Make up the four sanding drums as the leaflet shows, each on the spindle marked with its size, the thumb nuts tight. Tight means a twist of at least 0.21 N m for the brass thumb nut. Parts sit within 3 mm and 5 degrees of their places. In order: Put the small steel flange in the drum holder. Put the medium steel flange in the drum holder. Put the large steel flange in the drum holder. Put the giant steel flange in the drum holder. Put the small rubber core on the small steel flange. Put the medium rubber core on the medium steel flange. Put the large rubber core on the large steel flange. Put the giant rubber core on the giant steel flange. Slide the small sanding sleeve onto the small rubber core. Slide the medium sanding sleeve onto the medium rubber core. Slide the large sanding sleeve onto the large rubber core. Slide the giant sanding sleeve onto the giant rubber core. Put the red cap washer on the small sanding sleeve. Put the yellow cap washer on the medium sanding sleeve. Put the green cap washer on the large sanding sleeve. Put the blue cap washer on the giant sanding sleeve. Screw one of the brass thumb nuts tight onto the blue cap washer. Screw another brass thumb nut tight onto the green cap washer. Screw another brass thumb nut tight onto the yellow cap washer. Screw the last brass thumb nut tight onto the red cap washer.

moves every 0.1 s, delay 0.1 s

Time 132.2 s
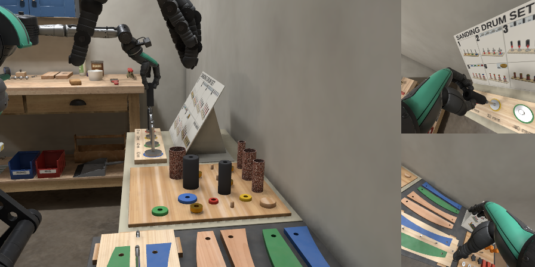C516 R483510358499600500599501512096t515488623i521606624m504606625r487607622l472604602e400509315 L453559621500600500435500424019t515472624i524438625m506436625r490457556l478459551e358507568

L500503497
L499504497501500500500
L499504499
L500503500
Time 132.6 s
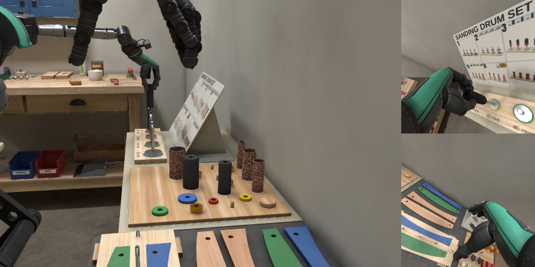C516 R483510358499600500599501512096t515488623i521606624m504606625r487607622l472604602e400509315 L453560620500600502435501424019t515472624i524438625m506436625r490457556l478459551e358506568

L500503500
L500504500t501483495i498509497
L500504500
hold
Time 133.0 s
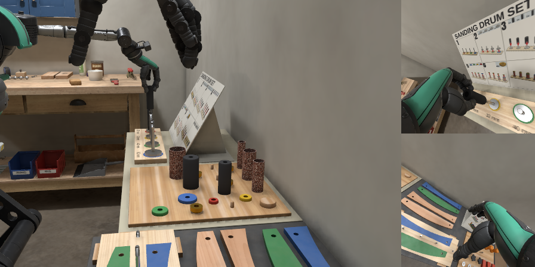C516 R483510358499600500599501512096t515488623i521606624m504606625r487607622l472604602e400509315 L453562620500600502435501424019t515472624i524438625m506436625r490457556l478459551e358506568

hold
hold
L499507500
L500515500
L500524500
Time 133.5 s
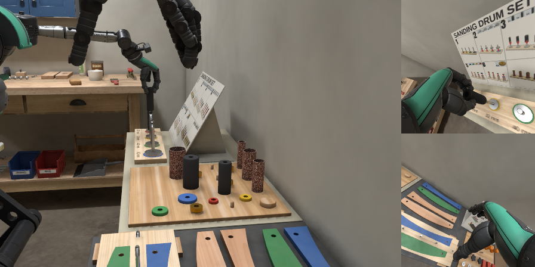C516 R483510358499600500599501512096t515488623i521606624m504606625r487607622l472604602e400509315 L453564620500600502435501424019t515472624i524438625m506436625r490457556l478459551e358506568

L501529500
L499535500
L499541500
L500535501
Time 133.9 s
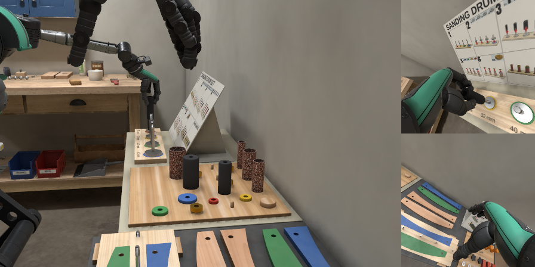C516 R483510357499600500599501512096t515488623i521606624m504606625r487607622l472604602e400509315 L453576620500600502435501424019t515472624i524438625m506437625r490457556l478459551e359508569

L500530500
L500522499
L500515499t501487496i498506498m501506498
L500508500t500496499i499502499m500502499
